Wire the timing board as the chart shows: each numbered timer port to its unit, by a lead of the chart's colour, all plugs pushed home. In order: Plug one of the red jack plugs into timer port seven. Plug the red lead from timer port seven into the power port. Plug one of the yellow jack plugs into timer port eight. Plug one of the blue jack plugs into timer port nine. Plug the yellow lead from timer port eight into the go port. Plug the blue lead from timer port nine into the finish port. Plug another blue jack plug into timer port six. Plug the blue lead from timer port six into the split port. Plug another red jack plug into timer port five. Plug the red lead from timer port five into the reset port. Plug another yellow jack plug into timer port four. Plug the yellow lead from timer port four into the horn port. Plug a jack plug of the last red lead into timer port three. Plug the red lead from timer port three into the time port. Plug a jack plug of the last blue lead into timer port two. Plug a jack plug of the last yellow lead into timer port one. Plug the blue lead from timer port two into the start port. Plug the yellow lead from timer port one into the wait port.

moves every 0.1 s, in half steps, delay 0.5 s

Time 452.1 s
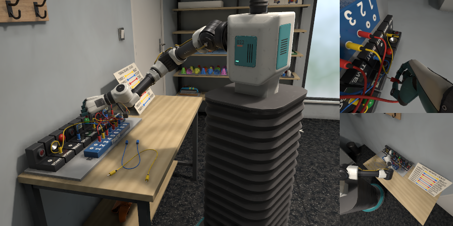C520 R392609558424545547446498416001t519535606i520556608m507545563r490543556l478542550e500554598

R502496499500500500500
hold
hold
hold
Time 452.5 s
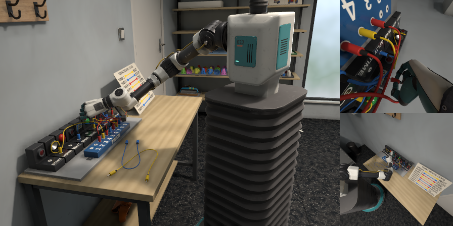C520 R390612560423542547448500415001t518535606i520557608m507545563r490543556l478542550e502559595

hold
R502494496
R502492496
hold
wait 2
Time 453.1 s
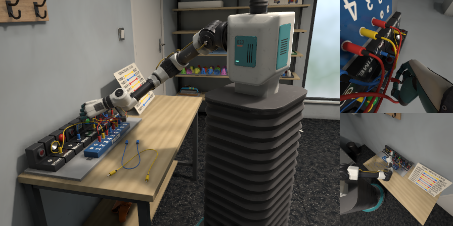C520 R390612560422542547448500414001t518535606i520557608m507545563r490543556l478542550e502559595

R510500490498500501500
R518508481495500504500
R520524480495500504500
R515538483495500504500
R509546488
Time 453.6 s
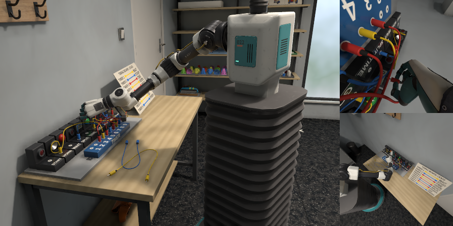C520 R390612560422542547448500414001t518535606i520557608m507545563r490543556l478542550e502559595

R502548496
R494534505
R487518513
R487502513
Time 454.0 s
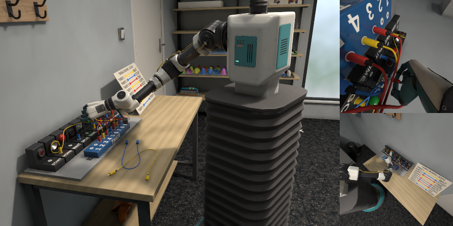C520 R393616557422542546448496415001t518535606i520557608m507545563r490543556l478542550e505565593

R491496512
R495494506
hold
hold
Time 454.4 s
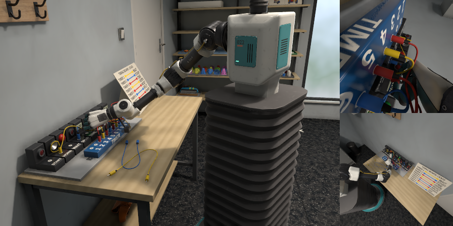C520 R392625557421541545448495415001t518535606i520557608m507545563r490543556l478542550e505570588

hold
hold
hold
R502494496
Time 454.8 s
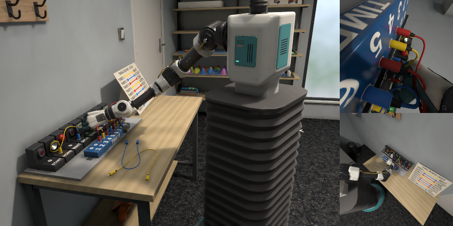C520 R390626559421542545448495414001t518535606i520557608m507545563r490543556l478542550e503569588

hold
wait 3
R502496496
R502500496
R503504498
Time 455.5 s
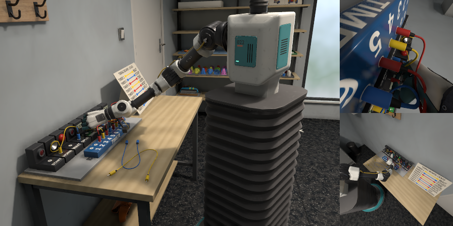C520 R390626559421542545448495414001t518535606i520557608m507545563r490543556l478542550e503569588

R503506498
R503504498
R503502498i501490494
Rt502512494i501488493
Rt502514493i502486492
Rt502516491i501485490
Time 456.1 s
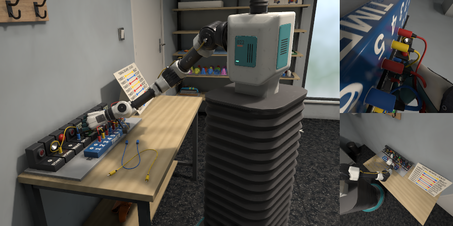C520 R390627559421542545448495414001t517535606i520557608m507545563r490543556l478542550e503570587

Rt503518489i501483488
Rt504519488i503482487
hold
hold
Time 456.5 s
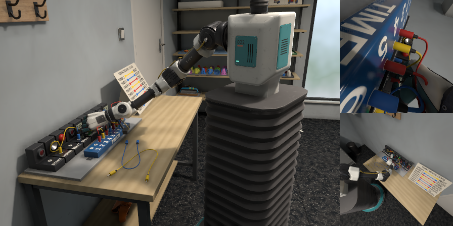C520 R390628559421542545449495414001t517535606i522557609m507545563r490543556l478542550e503570587

R504502499t504521487i504480486
R506508501t504522486
R508516504i504479485
R509520505
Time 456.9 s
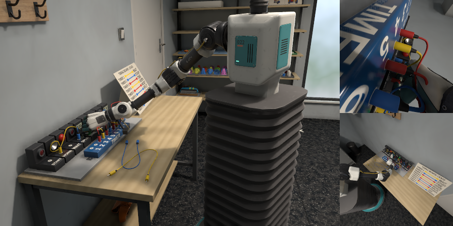C520 R390628559421542545449495414001t516535606i519556608m507545563r490543556l478542550e503570587

R512522506
R512526506
hold
R509520505
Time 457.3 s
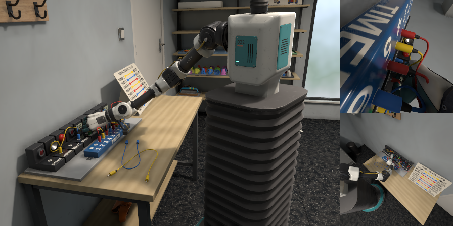C520 R390629559421542545449495414000t516536606i519557608m507545563r490543556l478542550e503571586

hold
hold
R508512504
R506506501500500500500
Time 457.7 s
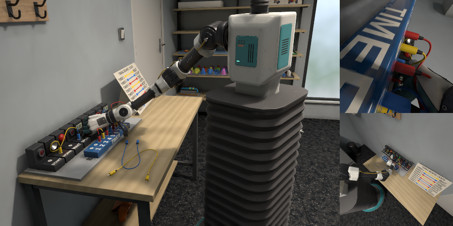C520 R390631559421542545449494414000t515536606i519557609m507545563r490543556l478542550e503571586

R504500499
R503496498
Rt504515491i503485489m500499502r500499502l501500501
Rt503503499i501498496m500498507r500498506l501499503
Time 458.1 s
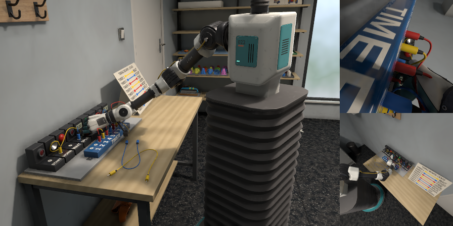C520 R390631559421543544449494414000t515537606i519557609m507545563r490543556l478542550e503571586

Rt502493501i499507499m499499507r500499506l501498507
Rt501491502i498509500m499500506r500498508l501498505
Rt501491502i498509500m500500506
Rt501494500m500499503l500500502
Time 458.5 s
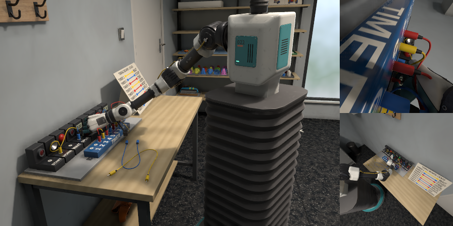C520 R390631559421543544449494414000t516536606i519557608m507545563r490543556l478542551e503571586

Rt501496499i499504500m500500502
R505494496i499502501m500500501l500500502
R508488497
R512480493
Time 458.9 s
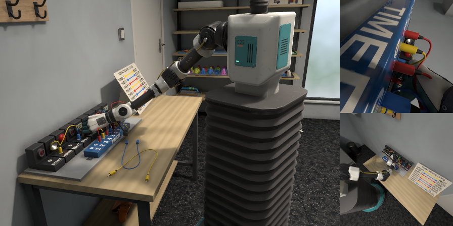C520 R390631559421543544449494414010t517529607i518565607m506543572r490540565l479539557e503571586

R517464489t500501500i500499501l501500501
R522452486
R520454487t499502500i500498500
R517464489t499502500i500498499
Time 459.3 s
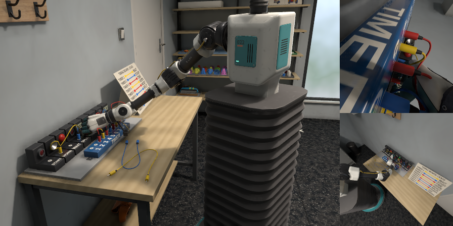C520 R390630559421543544449494414015t518526606i517568607m506543574r490540566l478539559e503571586

R510478493
R505490496t500502500
hold
hold
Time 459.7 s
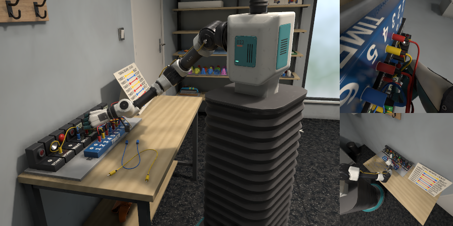C520 R394623557421543544449494414014t518527606i517567608m506543574r490540566l479539560e506567592

R502484496
R508472494
R523464485501500502500
R540462477t500499500
R554464469
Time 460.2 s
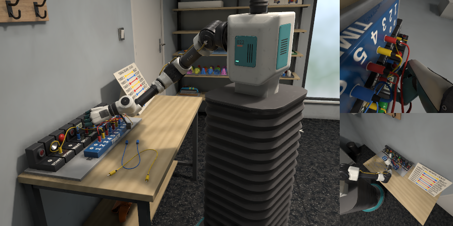C520 R395620557421543544449494414011t517529606i517566608m506543574r490540566l479539560e506565594

R559470465
R551478471
R534486482
R517492489
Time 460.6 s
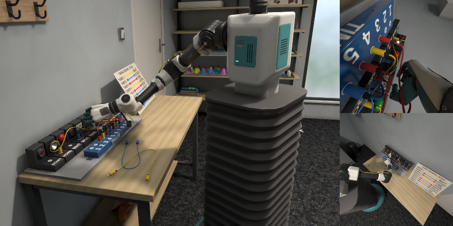C520 R397616555421542544449494414010t517529606i517566608m506543574r490540566l479539560e506561596

hold
hold
hold
hold
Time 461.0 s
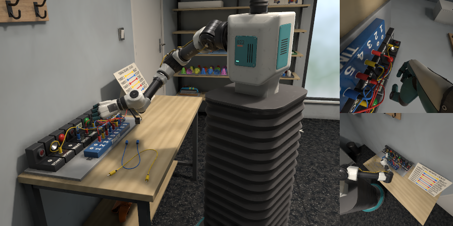C520 R409610548421542544449494414011t517528606i517566608m506543574r490540566l479539560e505553602

hold
R499498498
R499500498
hold
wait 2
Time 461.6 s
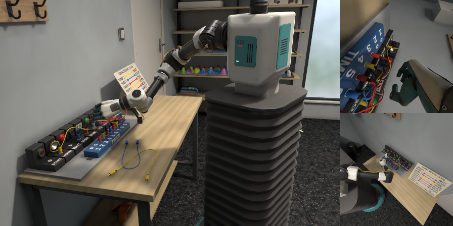C520 R411609548421542545449494414011t517528606i517566608m506543574r490540566l479539560e506553602

hold
hold
hold
hold
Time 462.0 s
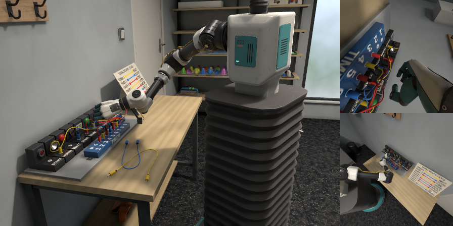C520 R410610548421542545449494414011t517528606i517566608m506543574r490540566l479539560e506554602

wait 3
R500498497
Re517522492
R500498497500502500500e527530486
R503498498e531526484
Re528520481
Re526512478
Re523506475
Re519500475
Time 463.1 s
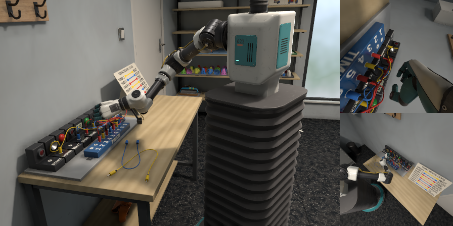C520 R410610548421542545448494415011t517528606i517566608m506543574r490540566l479539560e507555601

R502498499e513496480
Re507494487
R500496497
Re499496496
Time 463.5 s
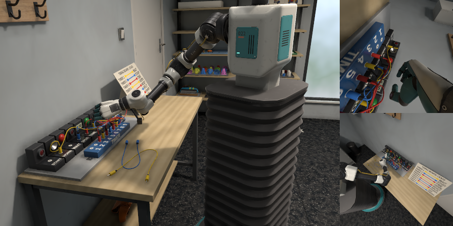C520 R410610548421542545448494415011t517528606i517566608m506543574r490540566l479539560e515560596

hold
hold
hold
hold
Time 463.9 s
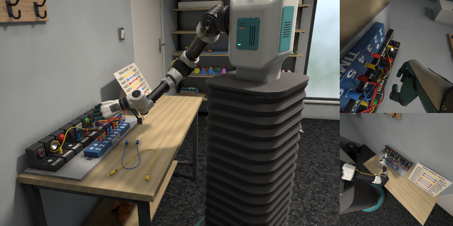C520 R410610548421542545448494415011t517528606i517566608m506543574r490540566l479539560e517559593

hold
B499500507
B497499519
B495498533
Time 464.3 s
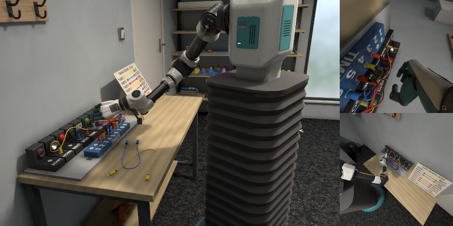C520 R410610548421542545448494415011t517528606i517566608m506543574r490540566l479539560e517559592

B493498547
B491497558
B490496566
B489496570
B489496574
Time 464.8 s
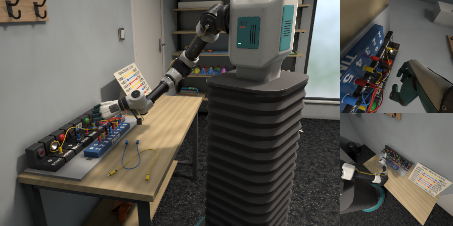C520 R409610542420542542451494413011t517528606i517566608m506543574r490540566l479539560e513559590

B489496574
B489497569
B491497560
B492497551
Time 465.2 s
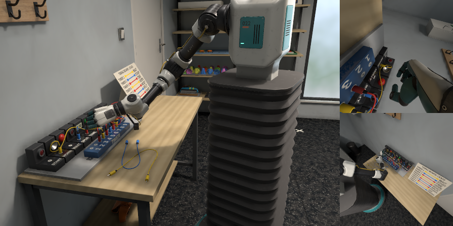C520 R408610519414542530465494407011t517528606i517566608m506543574r490540566l479539560e504559583

B494498539
B496499525
B499500510
hold
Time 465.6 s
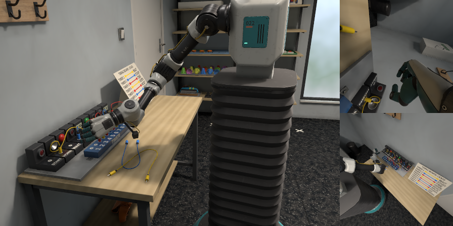C520 R412610486410542511486494401011t517528606i517566608m506543574r490540566l479539560e493559569

hold
hold
hold
R504498505504502502500
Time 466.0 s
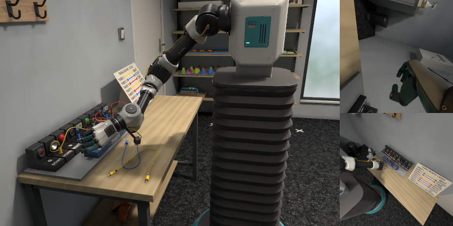C520 R418610467409542499498494400011t517528606i517566608m506543574r490540566l479539560e487559560

R507500510507506502500
R512502516515510503500
R514504525521512504500
R517506532526514505500
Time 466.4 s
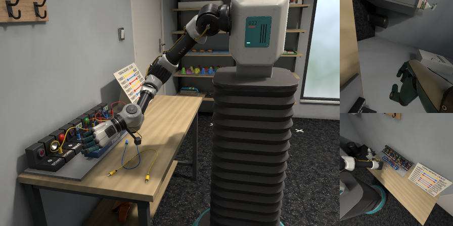C520 R418610467409542499498494400011t517528606i517566608m506543574r490540566l479539560e487559560

R518508537532516503500
R518508537536516500500
R520508535536516498500
R518508534535514496500
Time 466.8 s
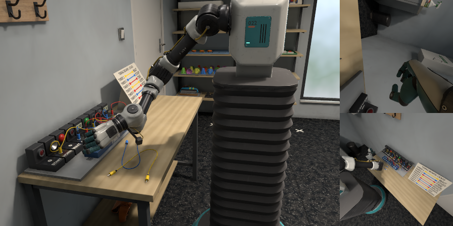C520 R419611471409540507493502400011t517528606i517566608m506543574r490540566l479539560e490562561

R516506533536510495500
R516504533535508490500
R516504533536508488500
R516506531535506486500
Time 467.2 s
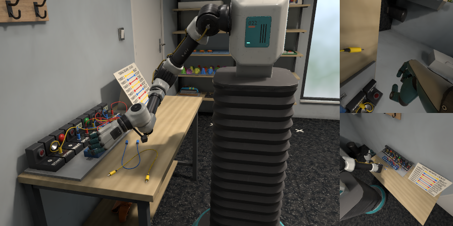C520 R422612478409535523484522404011t517528606i517566608m506543574r490540566l479539560e494565561

R516506531533504484500
R514504532532502483500
R513504530534502482500
R513504530533500480500
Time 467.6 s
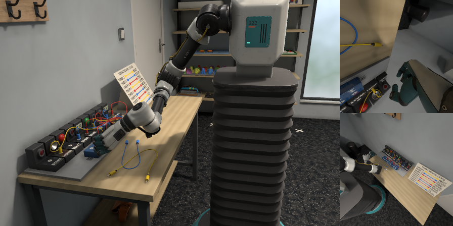C520 R426614487414531540478547415011t517528606i517566608m506543574r490540566l479539560e497567559

R515504529530498477500
R513504530529498475500
R513504530529496475500
R512502529526494475500
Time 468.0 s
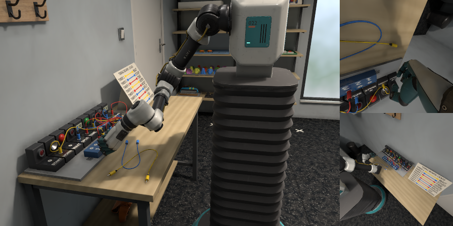C520 R429616495419529550484572432011t517528606i517566608m506543574r490540566l479539560e497568558

R512502529525494473500
R512502526524494472500
R512502526521492471500
R514502527520492470500
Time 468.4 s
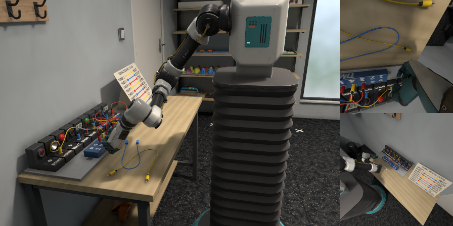C520 R432618502423531556498587450011t517528606i517566608m506543574r490540566l479539560e494566558

R512502529518490468500
R511500527518490468500
R511500527516490468500
R511500527514488466500
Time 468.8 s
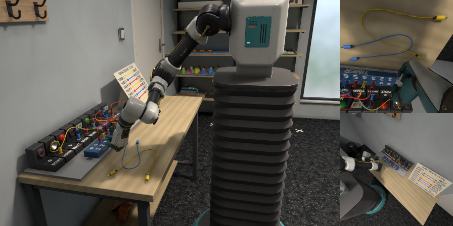C520 R434619509426535558519593468011t517528606i517566608m506543574r490540566l479539560e489561558

R509500525513488467500
R509500525510488467500
R511500527510488467500
R509500525509488465500
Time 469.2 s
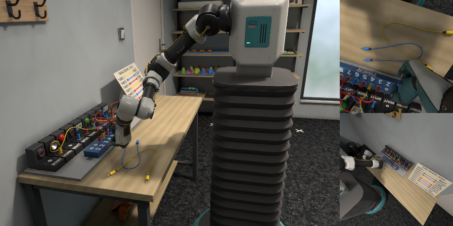C520 R437621515431544558542589483011t517528606i517566608m506543574r490540566l479539560e482554560

R509500525508488464500
R508500524506486465500
R509500525503486465500
R509500525502488466500
